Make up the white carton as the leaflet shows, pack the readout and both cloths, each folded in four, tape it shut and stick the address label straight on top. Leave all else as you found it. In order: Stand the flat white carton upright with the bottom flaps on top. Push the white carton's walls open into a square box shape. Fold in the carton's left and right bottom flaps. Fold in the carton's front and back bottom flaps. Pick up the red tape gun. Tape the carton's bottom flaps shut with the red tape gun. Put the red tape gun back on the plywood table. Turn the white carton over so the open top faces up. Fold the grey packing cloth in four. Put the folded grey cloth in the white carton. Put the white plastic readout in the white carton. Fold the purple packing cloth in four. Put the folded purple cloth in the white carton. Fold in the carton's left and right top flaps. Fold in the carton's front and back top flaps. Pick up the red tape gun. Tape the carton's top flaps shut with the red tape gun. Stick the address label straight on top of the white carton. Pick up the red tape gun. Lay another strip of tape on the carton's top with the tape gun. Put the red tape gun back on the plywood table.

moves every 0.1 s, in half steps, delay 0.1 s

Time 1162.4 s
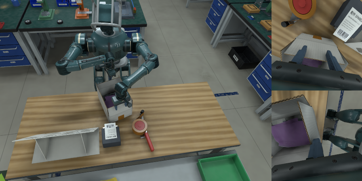C552 R469752470496600496456502590000e398703452 L491753410498600504410500456060e541696465

R508504480495500498500 L490504519
R508506480 L490508519
R508506480495500498500 L490510519
R509508482495500498500 L491510518
R509508482495500498500 L491510518
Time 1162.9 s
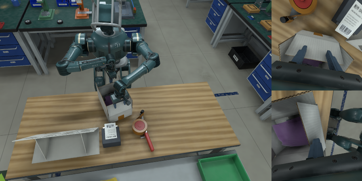C552 R471754466498600493456505590000e399704451 L489754415498600504410500456060e542695466

R509508482495500498500e500498500 L493512515
R508510480495500498500e498494501 L493514515
R507510483495500498500 L493516515
R507512483495500498500 L493516515
R507514483495502498500 L494518513
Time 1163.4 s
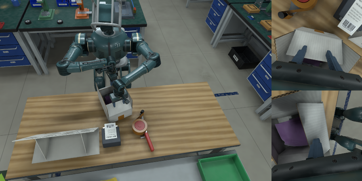C552 R472756462499599490456509589000e399704451 L487757418498600504410500456060e543695466

R505514485495502498500 L494518513
R505514485495500498500 L494518513
R505514485495500498500 L494518513
R505514485495500498500 L495518510
R507516485 L495520510
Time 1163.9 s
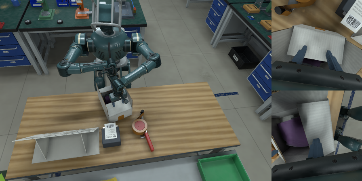C552 R474760459501599487456513589000e399706451 L486760421498600504410500456060e544696466

R507516483496502499500 L495520510
R507516483495502498500 L494520508
R505516485495500498500 L496518508
R504516488 L496518508
R504516492497500499500 L496520508
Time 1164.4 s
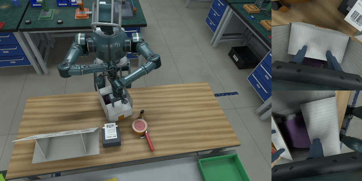C552 R475764456502599483456516588000e400708451 L485765423498600504410500456060e545697466

R501518497 L498522505
R498518501 L498522505
R497520503 L498522505
R496522506 L498522505
R496522508500500500500 L499522504
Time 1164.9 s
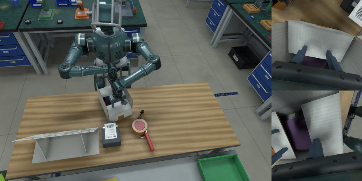C552 R476768455503598482456517588000e400710450 L484769424498600504410500456060e545699465

R496524508 L501526502
R496526508 L502530499
R498518505 L501522497
hold
R499504503
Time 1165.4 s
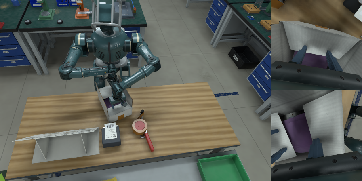C552 R475773456503598482456518588000e400713450 L484774425498600504410500456060e544702465

L500504500
hold
hold
R498506505 L501508497
R494510508 L501512496
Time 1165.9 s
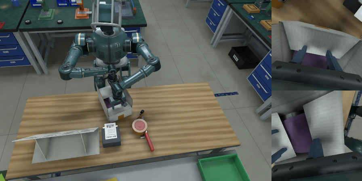C552 R475773456503598482456518588000e400713450 L484774425498600504410500456060e544702465

R493512511 L500514494
R493512511 L500512494
L501510496
L499506498
R497502503
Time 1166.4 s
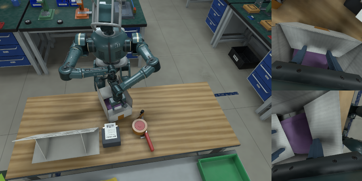C552 R474775457503598482457518588000e399715450 L484776424498600505410500456060e544703464

hold
L499502498
R498492501 L498494501
R499482498 L497484503
R501478497 L497478503
R501476497 L499476503500500500460
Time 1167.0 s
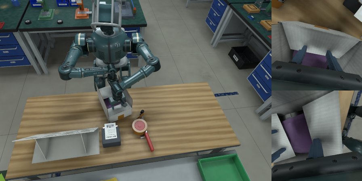C552 R474773457503598482457518588000e399714450 L484774424498600505410500456060e544702464

R498466501 L501466497500500500460
R497456503 L504458492500500500460
R498450505 L504454492500500500460
R499448503 L504452494500500500460
R499450503 L504452494
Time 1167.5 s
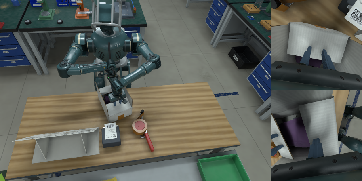C552 R474762458503598482456517588000e399708451 L484763423498600505410500456028e544698466

R497452503500500500540 L504450492
R492466501502500499540 L509440495498500505500
R485480499506500498540 L518432498494500508500
R484486497506500498540 L523426498495500510500
R483490495506500498540e479494505 L523434500494500513500e535472526
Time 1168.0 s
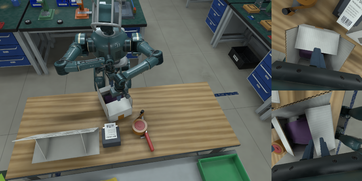C552 R472752458504599485456516589024e396704452 L487746422493600502410495456000e548691469

R487494488508500497540 L527460518490500519500e562486538
R491498482508500497540 L534486537487500524500
R493502479508500499540 L536500542487498528500
R492502477508500497540 L535500545485498529500
R493500479508500497540 L533500546485500529500
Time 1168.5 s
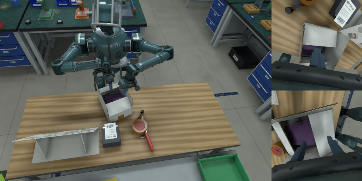C552 R469751453506599491456510589069e391705453 L496739430473596490414471458000e566690480

R493500479508500497537 L535498545485500529500
R495502479508500497500 L537498544485500529500
R496502476508500497500 L532502544486500526500
R501502466508500497500 L518526545488498525500
R507506455509500497500 L498550543489500523500
